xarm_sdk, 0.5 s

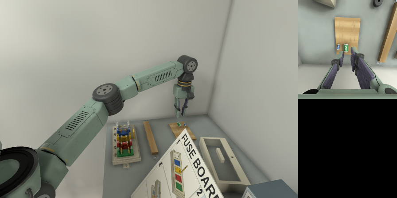R 868 119 96, -1 0 -100, -93 38 1, 20. Base. Camera 336 -334 524, 53 71 -46, 81 -59 2
arm.set_servo_cartesian([868.2, 119.5, 95.9, 179.5, -0.5, -112.1])
arm.set_gripper_position(142)
base.move(0.0, 0.0, 0.0)

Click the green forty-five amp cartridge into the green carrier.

arm.set_servo_cartesian([873.5, 117.3, 58.9, 179.9, 0.0, -112.4])
base.move(0.1, 0.0, 0.0)
